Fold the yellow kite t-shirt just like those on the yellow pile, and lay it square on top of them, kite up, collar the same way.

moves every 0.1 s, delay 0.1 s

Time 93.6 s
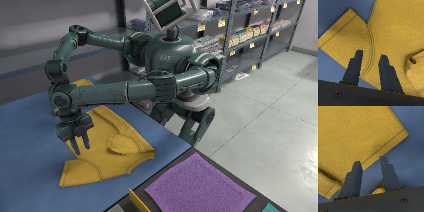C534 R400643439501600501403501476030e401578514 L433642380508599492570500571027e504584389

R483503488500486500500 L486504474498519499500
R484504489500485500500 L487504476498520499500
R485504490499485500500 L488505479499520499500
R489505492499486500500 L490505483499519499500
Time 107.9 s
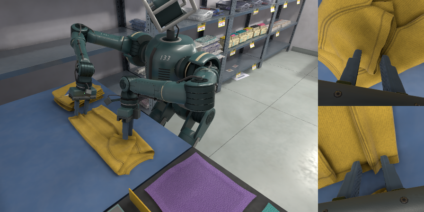C534 R409651448479596480428471436032e398580528 L470650407492596472527529592031e531582377

R505502504508500491500 L500503506512500496500e506504497
R506503505508500491500 L501504507512500496500e506504497
R508504506508500491500 L503505509512500496500
R508504507508500491500 L503505509511500497500
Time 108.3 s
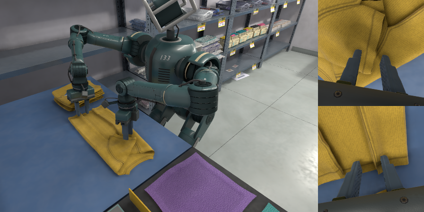C534 R412652450492599493426489434032e398581525 L470651410497599489528511595031e534584375

R507504506506500493500e500501496 L502503508508500498500
R505502504503500496500 L501502505505500499500
L500501503502500499500
hold
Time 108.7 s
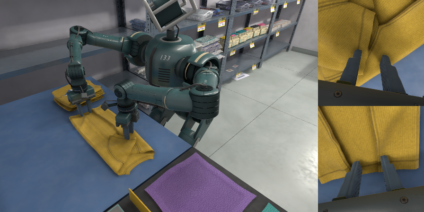C534 R414653452500600500426500433032e398581523 L471653413500600500529500596031e535587375

R500501501
hold
hold
R500501500501500500500 L500501500
hold
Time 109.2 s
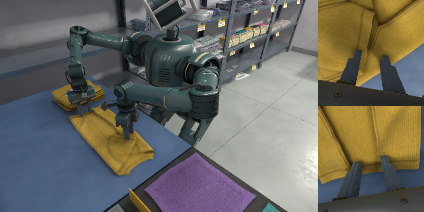C534 R414654452500600500426500433032e398582523 L471653413500600500528500596031e535587375

R500502499 L500502500
R500502500 L500502500
R500503500 L500502500
L500502500
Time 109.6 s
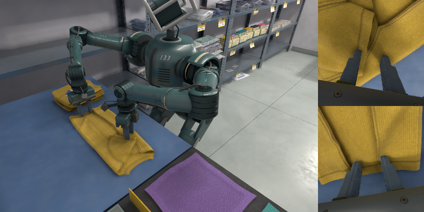C534 R414654452500600501426501433032e398582523 L471653413500600500528500596031e535587375

R500502500 L500502500
R500502500 L500502500
R500502500 L500502500
R500502500 L500502500
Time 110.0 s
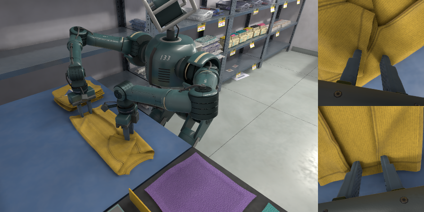C534 R414655452500600501426501433032e398582523 L471654413500600500528500596031e534588375

L500502500
L500502500
R500502501500501500500 L500502499
R501502501500502500500 L500501498500501501500
